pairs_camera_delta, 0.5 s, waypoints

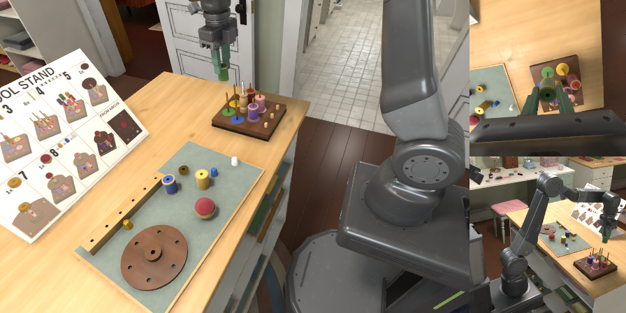R -37 -261 762, 6 70 71, 58 -60 55, 30. Base. Camera 541, -6 -70 -71

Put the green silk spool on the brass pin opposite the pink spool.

position x=+10 y=+42 z=+35 grip=-10 | base forward=+0 left=+0 turn_left=+0.0
